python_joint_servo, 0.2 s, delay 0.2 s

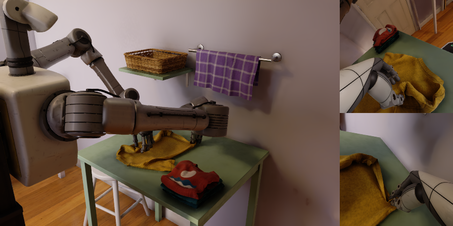R joints 70 40 -80 82 63 -46 38, 761 -104 26, -10 0 -99, 88 48 -9, 0, tips 18 46 134, 27 55 136, 5 54 137, -11 51 131. L joints 100 40 -131 100 -20 16 98, 530 38 37, 1 13 -99, 8 99 13, 36, tips 14 -24 134, 25 -77 136, 6 -77 135, -11 -77 131. Torso joints 656. Base. Camera -284 -814 662, 72 59 -36, 64 -77 0
right.servo_j([1.215, 0.698, -1.402, 1.429, 1.108, -0.798, 0.660])
right.gripper.move(0.000)
right.move_thumb(0.018, 0.046, 0.134)
right.move_index(0.027, 0.055, 0.136)
right.move_middle(0.005, 0.054, 0.137)
right.move_ring(-0.011, 0.051, 0.131)
left.servo_j([1.749, 0.701, -2.294, 1.746, -0.347, 0.284, 1.713])
left.gripper.move(0.036)
left.move_thumb(0.014, -0.024, 0.134)
left.move_index(0.025, -0.077, 0.136)
left.move_middle(0.006, -0.077, 0.135)
left.move_ring(-0.011, -0.077, 0.131)
torso.move(0.656)
base.move(0.000, 0.000, 0.000)

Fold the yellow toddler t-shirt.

right.servo_j([1.215, 0.699, -1.402, 1.430, 1.108, -0.797, 0.659])
right.move_thumb(0.020, 0.073, 0.120)
right.move_index(0.021, 0.036, 0.128)
right.move_middle(0.005, 0.042, 0.130)
left.servo_j([1.716, 0.729, -2.260, 1.748, -0.347, 0.286, 1.684])
left.move_index(0.025, -0.077, 0.135)
left.move_ring(-0.011, -0.078, 0.131)
